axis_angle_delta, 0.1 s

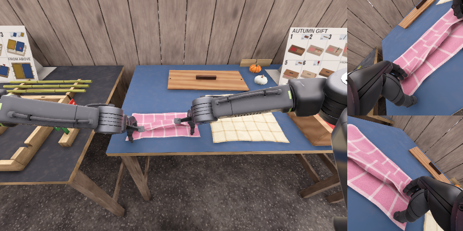R 516 -72 18, -4 0 -100, 100 4 -4, 50, tips 12 8 104, 18 70 105, 3 70 105, -11 71 102, -24 73 92. L 478 163 19, -5 0 -100, -100 -4 5, 50, tips 12 -8 105, 18 -71 105, 3 -71 105, -11 -71 102, -23 -73 92. Base. Head 0 46. Camera 135 0 482, 69 0 -72, 0 -100 0

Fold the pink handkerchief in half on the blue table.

right position: -0.9 -0.1 0.0; rotation: -0.17 0.98 -0.08 0.1; gripper: 5.0; thumb: 0.0 0.0 0.0; index: 0.0 0.0 0.0; middle: 0.0 0.0 0.0; ring: 0.0 0.0 0.0; little: 0.1 -0.1 0.0
left position: -0.7 0.0 0.0; rotation: 0.07 0.81 0.58 0.1; gripper: 5.0; thumb: 0.0 0.0 0.0; index: 0.0 0.0 0.0; middle: 0.0 0.0 0.0; ring: 0.0 0.0 0.0; little: 0.0 0.0 0.0
